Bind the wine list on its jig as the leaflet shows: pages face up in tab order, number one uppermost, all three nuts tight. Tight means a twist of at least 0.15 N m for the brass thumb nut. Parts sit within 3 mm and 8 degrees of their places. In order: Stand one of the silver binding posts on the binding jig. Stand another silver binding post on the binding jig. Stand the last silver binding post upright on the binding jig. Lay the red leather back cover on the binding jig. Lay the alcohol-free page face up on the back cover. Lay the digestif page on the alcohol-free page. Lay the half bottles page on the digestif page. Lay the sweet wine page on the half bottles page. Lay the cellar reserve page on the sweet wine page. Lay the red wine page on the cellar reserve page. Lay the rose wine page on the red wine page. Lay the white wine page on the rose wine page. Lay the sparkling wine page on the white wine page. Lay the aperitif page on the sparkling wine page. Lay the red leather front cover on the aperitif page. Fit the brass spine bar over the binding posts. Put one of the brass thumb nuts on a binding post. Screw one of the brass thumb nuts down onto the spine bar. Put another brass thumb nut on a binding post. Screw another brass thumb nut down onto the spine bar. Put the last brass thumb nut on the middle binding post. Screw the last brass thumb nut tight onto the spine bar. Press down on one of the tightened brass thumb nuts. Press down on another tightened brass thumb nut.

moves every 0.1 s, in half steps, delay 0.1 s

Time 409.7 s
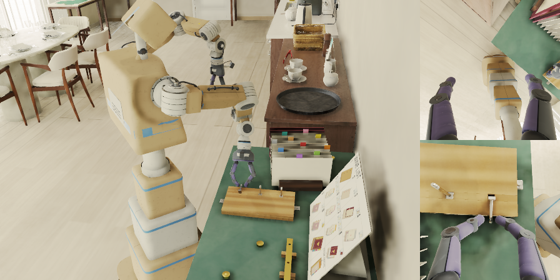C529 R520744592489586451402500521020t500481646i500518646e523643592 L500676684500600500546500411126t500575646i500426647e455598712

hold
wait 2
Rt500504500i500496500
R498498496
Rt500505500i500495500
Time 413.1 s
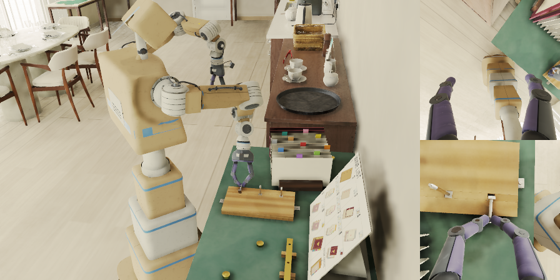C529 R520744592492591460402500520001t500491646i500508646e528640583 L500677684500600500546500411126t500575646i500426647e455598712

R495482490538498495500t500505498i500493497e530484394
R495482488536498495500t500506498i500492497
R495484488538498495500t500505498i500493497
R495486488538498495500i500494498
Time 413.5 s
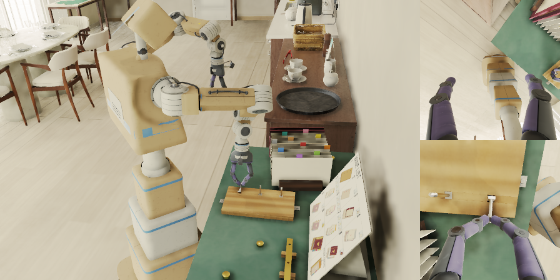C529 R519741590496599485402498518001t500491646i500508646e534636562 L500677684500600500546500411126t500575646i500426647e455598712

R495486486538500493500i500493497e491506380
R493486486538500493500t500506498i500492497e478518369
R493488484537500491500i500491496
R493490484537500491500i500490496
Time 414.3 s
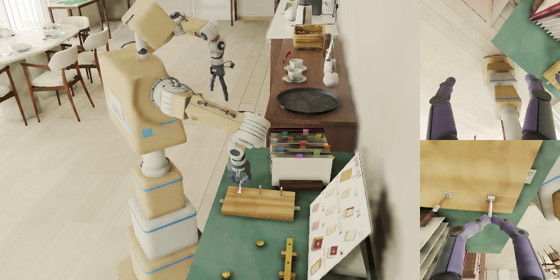C529 R518736585506592538401500517001t500491646i500508646e522639513 L500676684500600500546500411126t500575646i500426647e455598712

R495496490526500494500
R497498492520500495500
R498498496514500497500i500492497
R496498498t500503499i500495498
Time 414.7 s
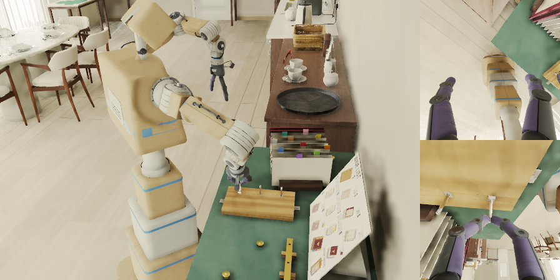C529 R518736583510584554401501517001t500491646i500508646e512640502 L500676684500600500546500411126t500575646i500426647e455598712

hold
hold
Ri500495498
R498496500502500500500
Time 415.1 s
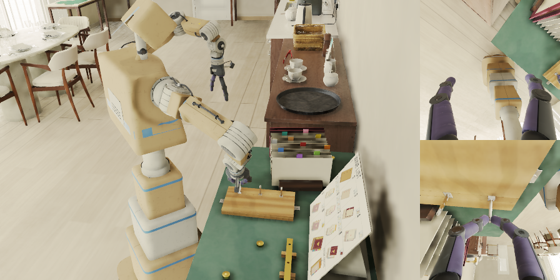C529 R518736583510582556401501517002t500490646i500509647e511640501 L500677684500600500546500411126t500575646i500426647e455598712

R498496500506500498500
R498494498512498495500
R496496496516498495500
R496496494518500497500
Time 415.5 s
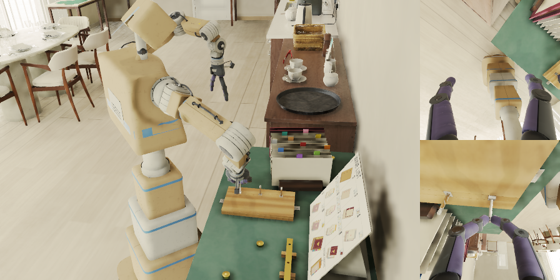C529 R518735583511578561401502516002t500490646i500509647e510640500 L500676684500600500546500411126t500575646i500426647e455598712

R496496494520500497500
R497496492522500494500
R495498492522500494500e485516493
R495500492522500494500e488518495
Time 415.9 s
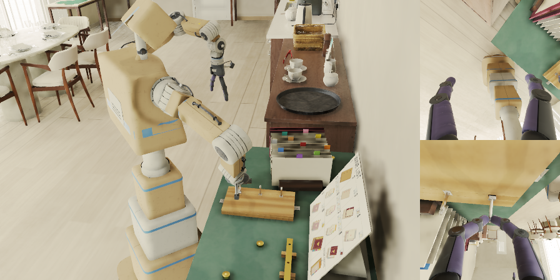C529 R518735582513568572401502516002t500490646i500509647e507641498 L500676684500600500546500411126t500575646i500426647e455598712

R495500490520500495500
R497498492518502495500
R496500494516502497500
R496502494516500497500
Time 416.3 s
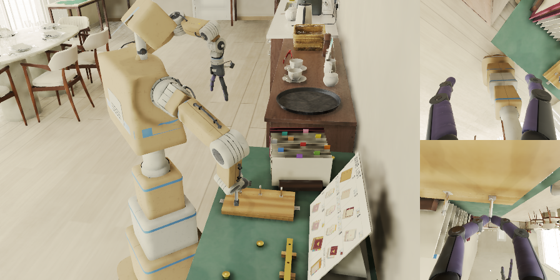C529 R517735580516557580402503517002t500490646i500509647e505645497 L500676684500600500546500411126t500575646i500426647e455598712

R496502494512500497500
R496502494510500497500
R496502494506500498500t500505498i500494497
R496502496504500500500i500493497
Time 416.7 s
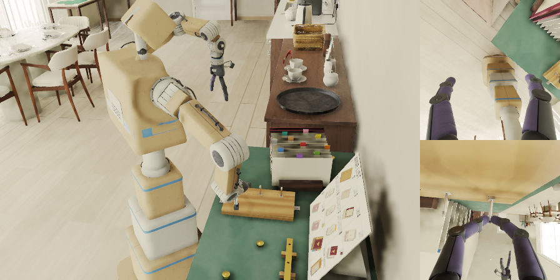C529 R517735579517549585402504517002t500490646i500509647e505648499 L500676684500600500546500411126t500575646i500426647e455598712

R498502498502500500500t500506498i500492497
Rt500506497i500491496
Rt500506497
Ri500490496
Rt500504498i500493497
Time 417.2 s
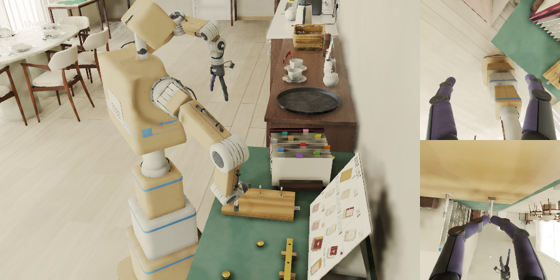C529 R517736579517548586402504517001t500491646i500508646e505649499 L500677684500600500546500411126t500575646i500426647e455598712

Rt500502499i500498499
Rt500499500i500501500
Rt500497500i500503500
Rt500495500i500505500
Rt500492500i500508500
hold
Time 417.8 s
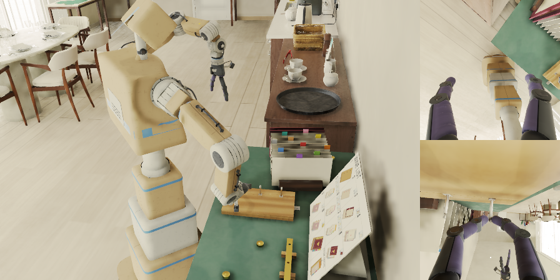C529 R517736579517548586402504517007t500488646i500511646e505649499 L500677684500600500546500411126t500575646i500426647e455598712

hold
hold
hold
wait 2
R496474494
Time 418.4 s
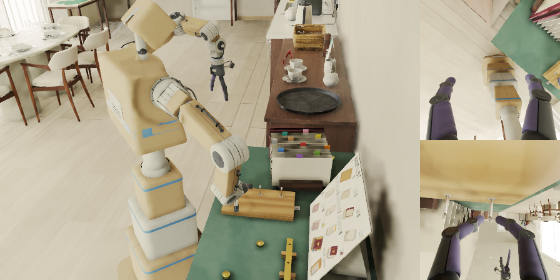C529 R517736579517548586402504517020t500482646i500518646e505649499 L500676684500600500546500411126t500575646i500426647e455598712

R495452486
R495442482
R493448486
R495468492
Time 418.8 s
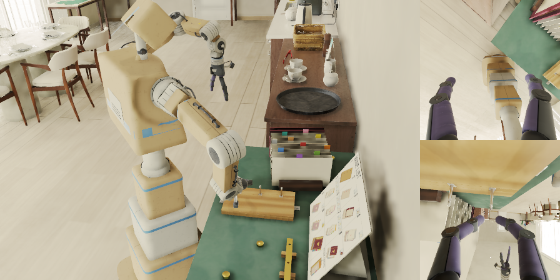C529 R516729576517549586402504517020t500482646i500518646e502642494 L500676684500600500546500411126t500575646i500426647e455598712

hold
R498496500
hold
B500501501
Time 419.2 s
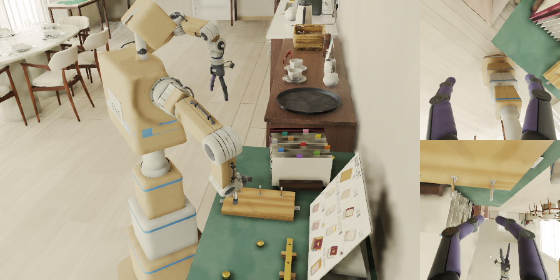C529 R516725575517548586402504517020t500482646i500518646e500639492 L500677684500600500546500411126t500575646i500426647e455598712

B497506506
B491515514
B485525524
B480534534
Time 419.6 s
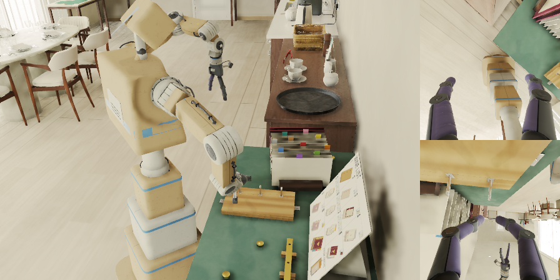C529 R515725578515548586401503515020t500482646i500518646e499639496 L496677687499600501548501412126t500575646i500426647e450598715

B475543542
B471548547
B468551551
B468552552
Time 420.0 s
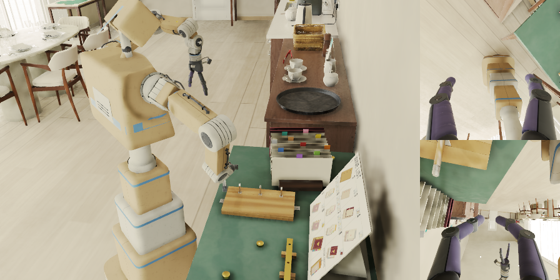C529 R500725600505548587400504503020t500482646i500518646e496638515 L469677705500600500558500418126t500575646i500426647e421598727

B469551549
B471547546
B476540539
B481532531
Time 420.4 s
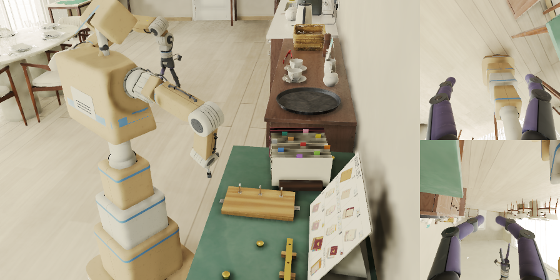C529 R479725623492548587401504489020t500482646i500518646e487639539 L433676723500600500569500428126t500575646i500426647e383598737

B487523523
B493513512
hold
hold
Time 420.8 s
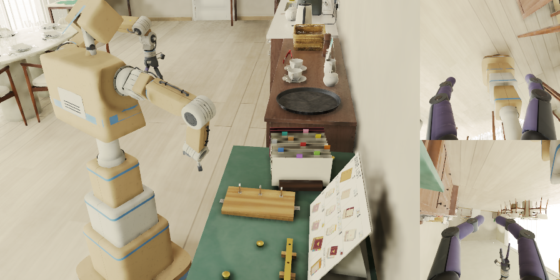C529 R468725633486549586402504482020t500482646i500518646e483639550 L416677730500600500574500433126t500575646i500426647e365598740

hold
hold
hold
hold
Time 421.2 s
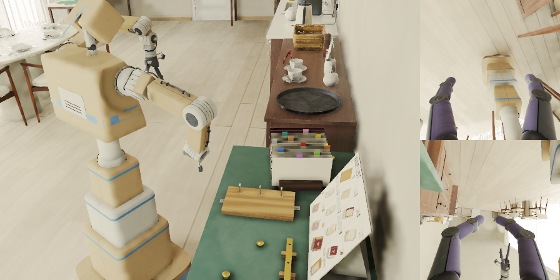C529 R469725633486548586402503482020t500482646i500518646e482639550 L416677729499600500574501433126t500575646i500426647e365598740

hold
R502498502500502498500i500499500
R519504511499510488500t500501500i500497499
R538508525498518478500t500505499i500492498
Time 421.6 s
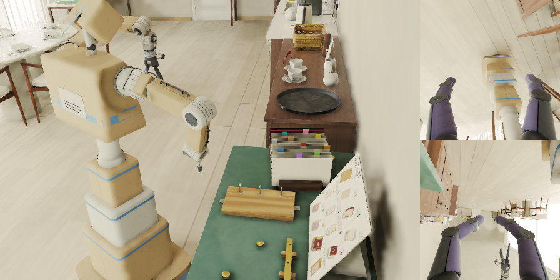C529 R469725633487548586402504483020t500482646i500518646e482639550 L416676729500600500574500433126t500575646i500426647e365598740

R559504540498526474500t500501500i500499500
R574496553498532476500t500503499i500495499
R582486558500534478500t500500501i500500501
R582478556503536480500t500503499i500495498
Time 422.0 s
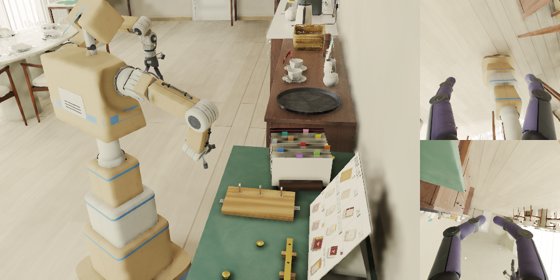C529 R482726641510550586402520499013t500484645i500514646e484643554 L416676729500600500574500433126t500575646i500426647e365598740

R584468554505540484500t500500501i500499500
R584462552505542486500i500502501
R584456546507544489500i500504502
R583454542510548493500e516524549
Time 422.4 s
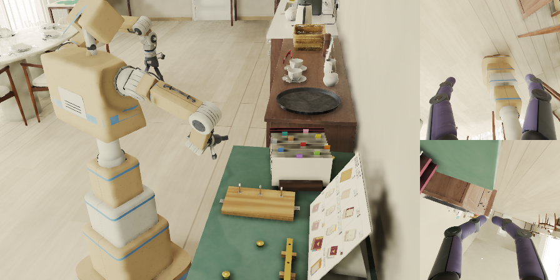C529 R501721652538545581408531526010t500485646i500511645e487649560 L416676729500600500574500433126t500575646i500426647e365598740

R581452534510548495500
R578450526510550497500
R573454517512550501500
R567458511512550505500
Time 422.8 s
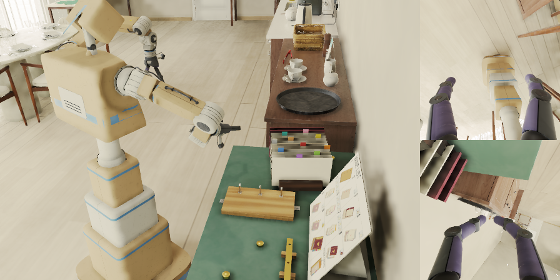C529 R520711659564538566424531557013t500485646i500514647e489653569 L416677729500600500574500433126t500575646i500426647e365598740

R560464504513550507500
R556470500511550511500
R550478496511548513500
R544482493511546515500
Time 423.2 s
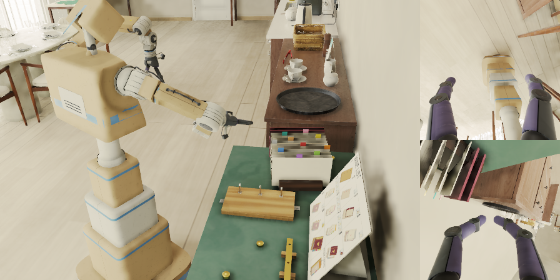C529 R534705660582537544447521582013t500485646i500514647e491656577 L416677729500600500574500433126t500575646i500426647e365598740

R535490489511546517500
R529494488509546519500
R523500490510544521500
R521506490510544523500
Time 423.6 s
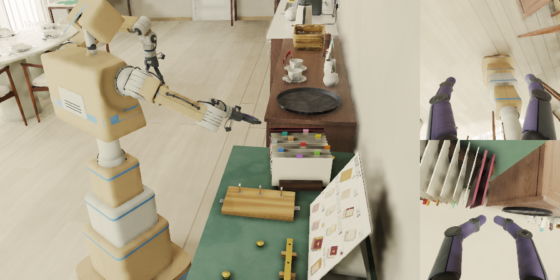C529 R543703657587545518476508597013t500485646i500514647e490661582 L416676729500600500574500433126t500575646i500426647e365598740

R522512496508542524500
R520514503508536522500
R510508505505522514500
hold
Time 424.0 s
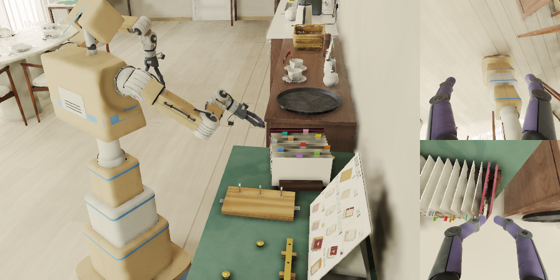C529 R549707656580560496505500600013t500485646i500514647e484672593 L416677729500600500574500433126t500575646i500426647e365598740

hold
hold
R498494500
hold
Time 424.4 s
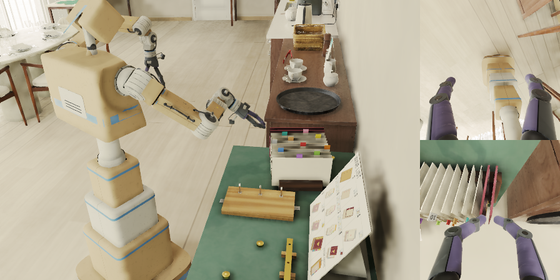C529 R549707656578562493509500600013t500485646i500514647e483673595 L416676729500600500574500432126t500575646i500426647e365598740

hold
R496494502
hold
R496494500
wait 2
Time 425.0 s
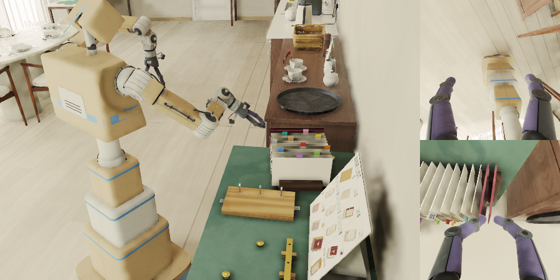C529 R549707656579562493509500600013t500485646i500514647e483673596 L416676729500600500574500433126t500575646i500426647e365598740

R522498496502502494500
R548500495503502488500
R560502496505502486500
R562502495505502484500
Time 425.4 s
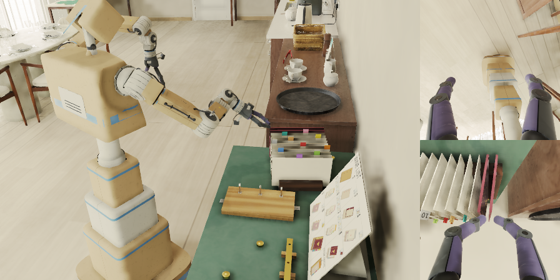C529 R556707656582557493510498600013t500485646i500514647e484672596 L416676729500600500574500433126t500575646i500426647e365598740

R564500495507500483500
R562502493505500484500
R550504494503500488500
R536506499
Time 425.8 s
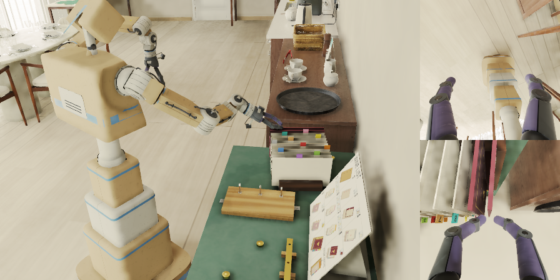C529 R570708655587548494511494599013t500485646i500514647e485671600 L416676729500600500574500433126t500575646i500426647e365598740

R524506504498500498500
R519506509494500500500
R513506511490500501500
R511506511488498501500
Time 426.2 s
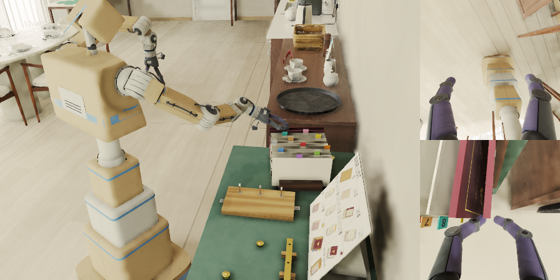C529 R576711656588547492511496599013t500485646i500514647e484670606 L416676729500600500574500433126t500575646i500426647e365598740

R511508511490498501500
R509508509492500501500
R502504506
R498496500498500500500
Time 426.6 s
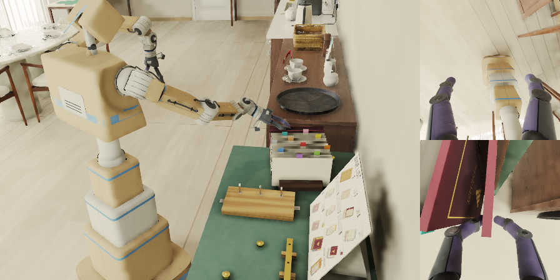C529 R579713658588547489510504599013t500485646i500514647e484668615 L416676729500600500574500433126t500575646i500426647e365598740

R496494498
hold
hold
hold
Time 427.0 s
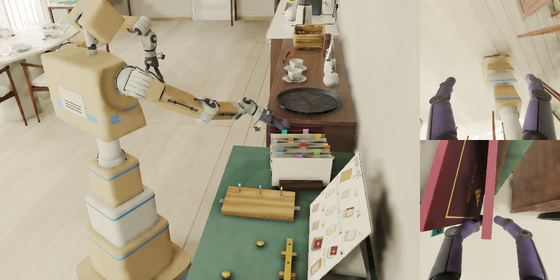C529 R579713658588547489510504599013t500485646i500514647e483667616 L416676729500600500574500432126t500575646i500426647e365598740

hold
hold
hold
hold
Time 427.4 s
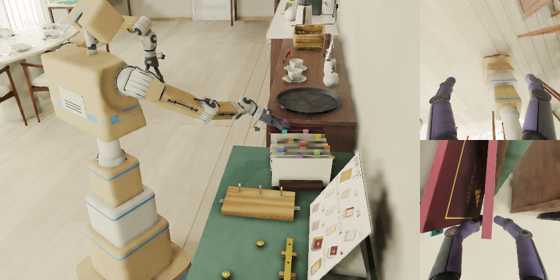C529 R579713658588547489510504599013t500485646i500514647e483667616 L416676729500600500574500433126t500575646i500426647e365598740

hold
hold
hold
hold
hold
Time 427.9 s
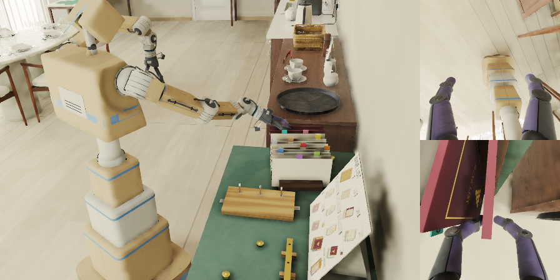C529 R579713658588547489510504599013t500485646i500514647e483667616 L416676729500600500574500433126t500575646i500426647e365598740

hold
hold
hold
hold
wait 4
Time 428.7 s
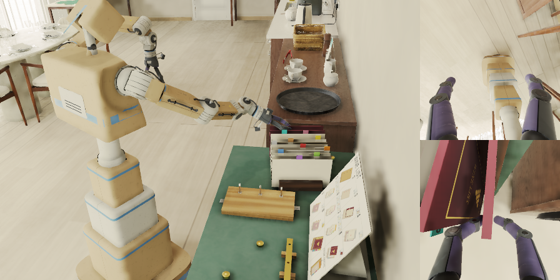C529 R579713658588547489510504599013t500485646i500514647e483667616 L416676729500600500574500433126t500575646i500426647e365598740

hold
hold
hold
hold
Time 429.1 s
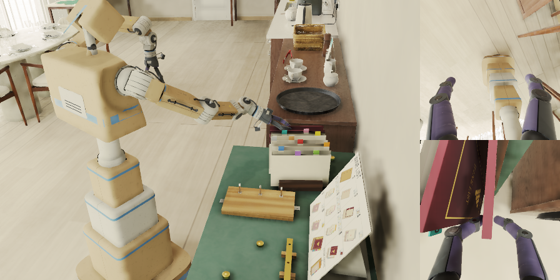C529 R579713658588547489510504599013t500485646i500514647e483667616 L416676729500600500574500433126t500575646i500426647e365598740

hold
hold
hold
hold
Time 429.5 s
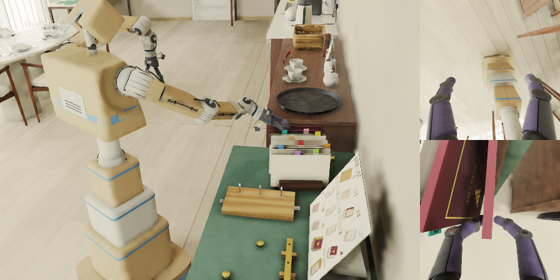C529 R579713658588547489510504599013t500485646i500514647e483667616 L416676729500600500574500433126t500575646i500426647e365598740

hold
hold
Rt500505500i500495500
hold
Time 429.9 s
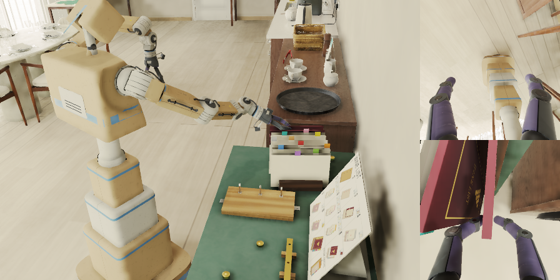C529 R579713658588547489510504599013t500485646i500514647e483667616 L416676729500600500574500433126t500575646i500426647e365598740

Rt500505500i500495500
Rt500505500i500494500
Rt500501500i500499500
Rt500510495i500485493
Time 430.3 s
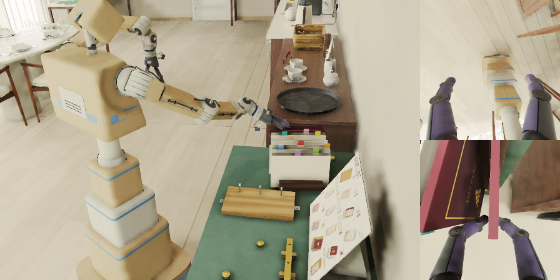C529 R579713658588547489510504599003t500490647i500510648e483667616 L416676729500600500574500433126t500575646i500426647e365598740

Rt500519489i500472483
Rt500525485i500465476
Rt500523486
R494494498t500523486i500465477
hold
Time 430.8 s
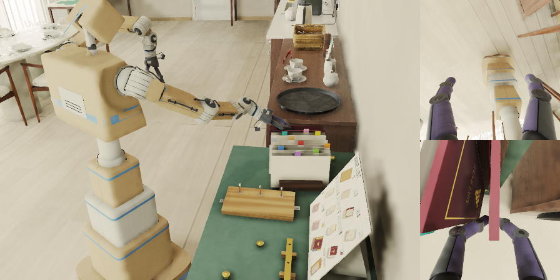C529 R579714658587547489510504599000t500492645i500508646e483667616 L416677729500600500574500433126t500575646i500426647e365598740

hold
R496488498
R496464500
R494436500
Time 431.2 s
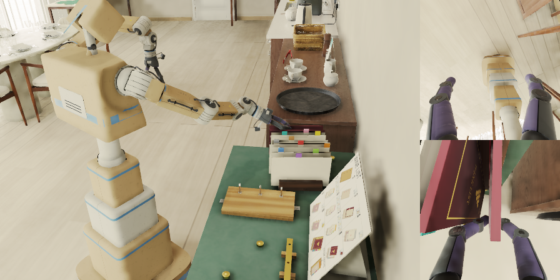C529 R579713658587547489510504599000t500492645i500508646e484667616 L416676729500600500574500433126t500575646i500426647e365598740

R496410498
R496392498
R496386500
R496380500
